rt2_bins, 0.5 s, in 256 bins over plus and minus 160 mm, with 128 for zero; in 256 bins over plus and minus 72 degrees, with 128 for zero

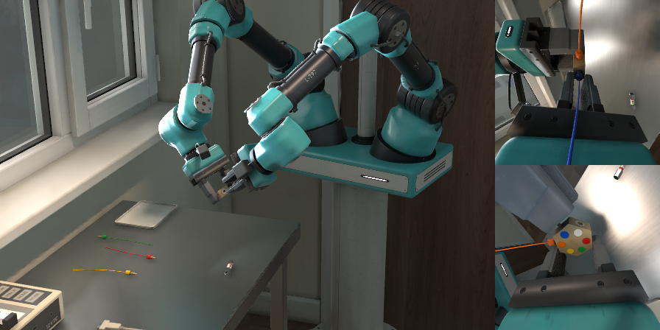R 686 -8 897, -2 64 -77, 86 -38 -33, 45. L 712 42 937, 1 -76 -65, 19 64 -75, 15. Camera 2128 1088 1611, -77 -55 -34, -57 82 -2

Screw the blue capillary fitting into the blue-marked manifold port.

0 128 128 128 128 128 128 161 124 135 121 159 201 211 214
